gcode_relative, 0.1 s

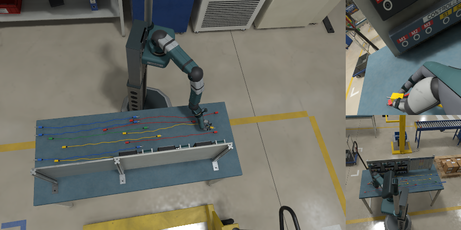R 572 -345 946, 89 8 -45, -11 -92 -38, 1, tips 15 36 124, 16 59 126, 7 45 63. Base. Camera 200 -1088 2802, 3 38 -92, 98 19 11

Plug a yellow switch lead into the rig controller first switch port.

G91 G1 X-14.0 Y-11.6 Z1.2 A3.4 B-0.9 C-4.3 S0.0
M100 (thumb) 0.5 3.4 -2.4
M100 (index) 0.7 -3.5 -2.0
